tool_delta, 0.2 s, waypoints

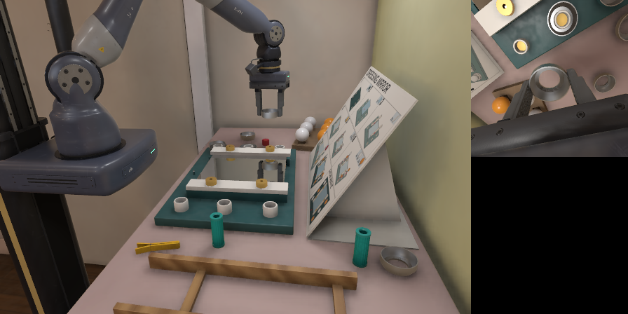R 93 241 956, 0 100 0, -91 0 41, 54. Base. Camera 375, -2 37 93, 100 5 0

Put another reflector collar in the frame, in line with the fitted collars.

R543458518500500512496 B500500499
